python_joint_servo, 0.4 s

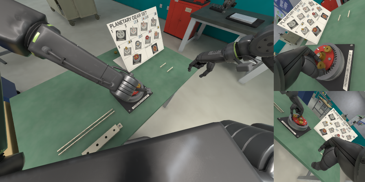R joints 125 106 -103 133 101 -74 -5, 351 -342 182, 1 0 -100, 82 58 1, 25, tips 12 13 105, 12 66 106, 5 36 62, -9 33 55, -18 33 50. L joints 125 4 -121 129 65 -64 125, 380 -38 84, -1 1 -100, -99 12 1, 11, tips 12 -22 104, 13 -54 105, 6 -37 59, -8 -34 53, -17 -32 48. Torso joints 646. Base. Head -13 57. Camera 120 -19 482, 53 -12 -84, -22 -98 0
right.servo_j([2.176, 1.846, -1.789, 2.319, 1.765, -1.295, -0.095])
right.gripper.move(0.025)
right.move_thumb(0.012, 0.013, 0.105)
right.move_index(0.012, 0.066, 0.106)
right.move_middle(0.005, 0.036, 0.062)
right.move_ring(-0.009, 0.033, 0.055)
right.move_little(-0.018, 0.033, 0.050)
left.servo_j([2.179, 0.069, -2.116, 2.249, 1.137, -1.124, 2.185])
left.gripper.move(0.011)
left.move_thumb(0.012, -0.022, 0.104)
left.move_index(0.013, -0.054, 0.105)
left.move_middle(0.006, -0.037, 0.059)
left.move_ring(-0.008, -0.034, 0.053)
left.move_little(-0.017, -0.032, 0.048)
torso.move(0.646)
base.move(0.000, 0.000, 0.000)
head.move(-0.218, 0.993)

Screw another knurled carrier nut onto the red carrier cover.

right.servo_j([2.176, 1.848, -1.788, 2.316, 1.768, -1.297, -0.100])
right.move_thumb(0.013, 0.013, 0.105)
right.move_middle(0.005, 0.037, 0.062)
left.servo_j([2.146, 0.332, -2.218, 2.227, 1.058, -0.489, 1.154])
left.gripper.move(0.000)
left.move_thumb(0.013, -0.029, 0.102)
left.move_index(0.014, -0.044, 0.102)
left.move_middle(0.006, -0.037, 0.055)
left.move_ring(-0.008, -0.034, 0.049)
left.move_little(-0.017, -0.033, 0.045)
head.move(-0.215, 0.992)
